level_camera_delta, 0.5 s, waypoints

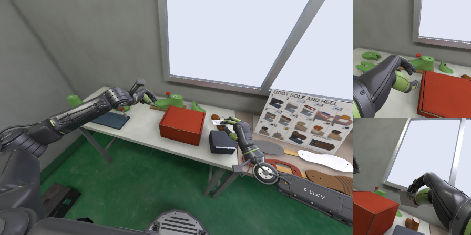R 212 398 356, -39 42 82, 7 -87 48, 0, tips 15 43 124, 24 54 125, 6 55 125, -10 42 58, -22 41 52. L -119 388 510, 59 78 22, 24 10 -97, 24, tips 15 -27 124, 24 -66 125, 6 -66 125, -10 -40 66, -21 -40 59. Base. Camera 608, 0 70 71, 100 0 0

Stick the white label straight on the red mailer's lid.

R394493563518512497501t500506498i499497499m500497499r499500499l500500500 L556492512496534524500t500500500i500500500m500499501r500500500l500500500 B500500500
